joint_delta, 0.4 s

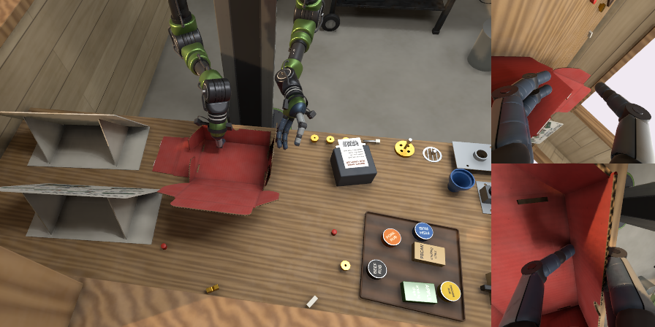R joints -28 0 107 -15 -83 -149, 440 -46 18, -20 2 -98, -98 7 20, 0, tips 0 -5 143, 12 9 145, -12 9 146. L joints -12 -24 117 -114 -28 -39, 532 189 152, 93 -10 -36, 36 50 79, 66, tips 0 42 145, 12 -41 146, -12 -40 147. Torso joints 677. Base. Camera 1144 141 1057, -50 -8 -86, -8 100 -4

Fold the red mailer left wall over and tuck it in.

R520532455540456479500t500520489i500484492m500482491 L484515492669457508501t500500500i500500500m500499500 B500500500
